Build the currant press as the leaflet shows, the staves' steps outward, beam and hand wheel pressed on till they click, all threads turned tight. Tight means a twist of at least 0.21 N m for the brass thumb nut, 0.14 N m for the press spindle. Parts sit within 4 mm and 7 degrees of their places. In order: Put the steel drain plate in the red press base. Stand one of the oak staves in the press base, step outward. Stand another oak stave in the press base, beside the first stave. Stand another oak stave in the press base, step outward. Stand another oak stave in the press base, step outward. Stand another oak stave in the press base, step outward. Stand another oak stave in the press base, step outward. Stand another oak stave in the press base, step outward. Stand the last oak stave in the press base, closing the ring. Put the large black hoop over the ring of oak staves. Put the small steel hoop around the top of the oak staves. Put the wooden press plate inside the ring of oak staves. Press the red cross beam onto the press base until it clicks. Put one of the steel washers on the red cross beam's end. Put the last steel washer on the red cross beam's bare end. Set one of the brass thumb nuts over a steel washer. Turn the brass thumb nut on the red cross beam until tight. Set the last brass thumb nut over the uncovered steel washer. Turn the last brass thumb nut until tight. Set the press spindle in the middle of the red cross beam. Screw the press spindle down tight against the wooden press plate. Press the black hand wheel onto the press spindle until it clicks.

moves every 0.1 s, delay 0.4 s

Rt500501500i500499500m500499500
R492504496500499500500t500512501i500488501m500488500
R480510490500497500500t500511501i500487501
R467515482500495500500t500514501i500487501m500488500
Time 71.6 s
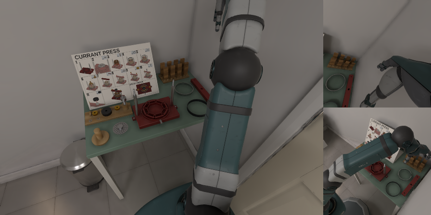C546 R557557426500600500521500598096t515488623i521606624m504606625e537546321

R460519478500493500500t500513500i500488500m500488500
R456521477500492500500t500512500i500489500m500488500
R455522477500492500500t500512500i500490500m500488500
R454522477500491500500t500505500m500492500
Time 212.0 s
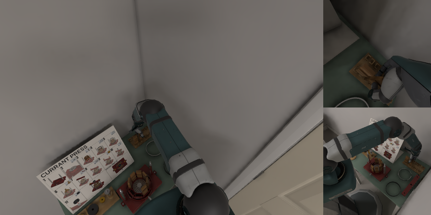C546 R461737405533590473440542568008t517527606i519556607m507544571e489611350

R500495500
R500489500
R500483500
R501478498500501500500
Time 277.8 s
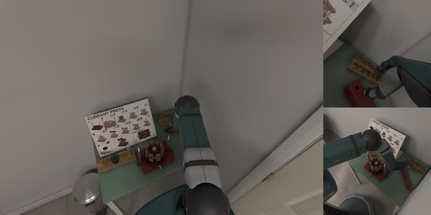C546 R520738434503596527494473596049t521513625i521577625m504577625e524614359

R552497486498503492500
R546499486498503493500
R537499489498503495500
R522499493499502497500
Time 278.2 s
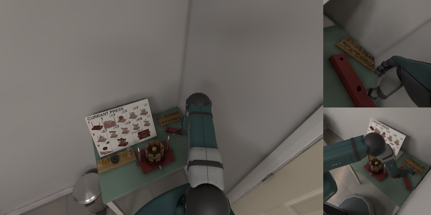C546 R542736427515596525495476597046t516516625i521577625m504577625e535609358

hold
hold
hold
hold
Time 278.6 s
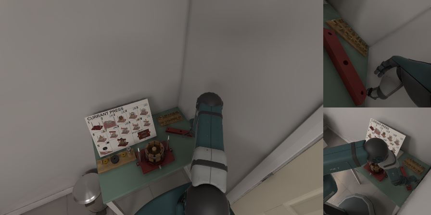C546 R559736422524595522497478598046t515516625i521577625m504577625e544607356

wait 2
R498508504500499500500
R496515507
R496516506500499500500
R498511504
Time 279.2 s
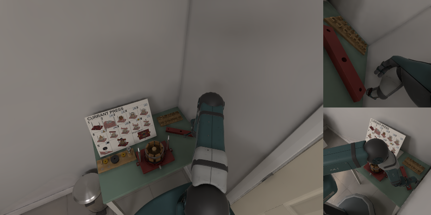C546 R560736421524594522497478598046t515516625i521577625m504577625e546607356

R499509501
R499507501
R499505500
R499505501
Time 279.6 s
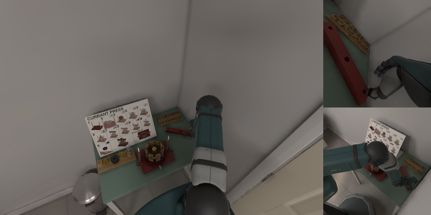C546 R559740423524595522496478598046t515516625i521577625m504577625e545612356

R498504508500499500500
R496504515
R495504520501498500500t501502500
R495504521
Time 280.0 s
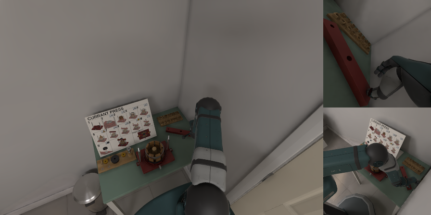C546 R559742424524594522496478598045t515517624i521577625m504577625e545614357

R495504520t503506500
R495503516501499500500t504505500
R496503510t506505500
R497502506t507507500
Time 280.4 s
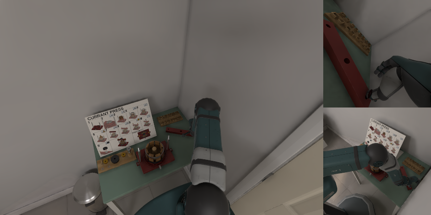C546 R558742429524595522494479598049t513513624i521577625m504577625e544616357

R498495503t507508500
R496489501500500501500t507508500
R485487496496501504500t505506500
R472489489491501508500t500499500
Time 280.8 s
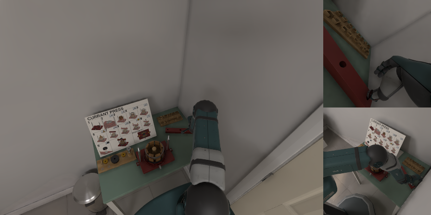C546 R557743435524595522493479597049t511513624i521577625m504577625e543619358

R461491486487502510500t497496500
R456494485485503511500
R459495487486503510500
R466496489488503507500
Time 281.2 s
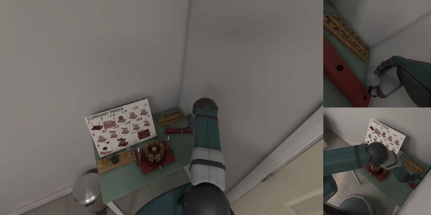C546 R554739434522596520494481598041t518521624i521577625m504577625e541614357

R480498494493502504500
hold
R498500500
hold
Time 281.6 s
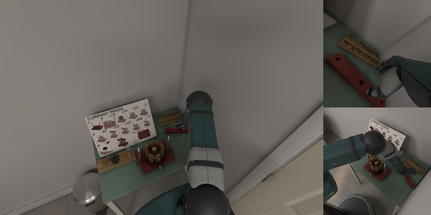C546 R537737428508600501499499600044t516518624i521577625m504577625e534606358

hold
hold
hold
R503508501
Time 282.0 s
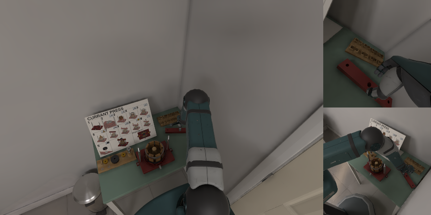C546 R532736426504600495500505600045t516517624i521577625m504577625e531604358

R505517501500499499500
R504522500
R502520500
R501517500
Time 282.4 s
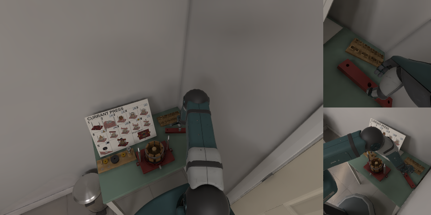C546 R532736426504600495500505600045t516517624i521577625m504577625e531604358

R500513499
R500507500
hold
hold
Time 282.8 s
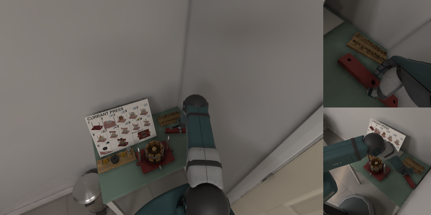C546 R533745426505600494499506600045t516517624i521577625m504577625e532612358

Rt500505500i500495500m500495500
hold
Ri500495500
Rt499504500i500495500m500495500
Ri500495500
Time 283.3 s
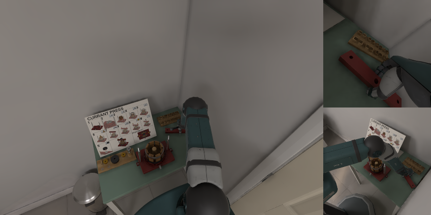C546 R533747426505600495499505600045t516517624i521577625m504577625e532615358

Rt499500500i500500499m500498500
Rt501508498i500494498m500498499
Rt502518495i500488497m500495498
Rt502526492i499483496m501492497
Rt502524493
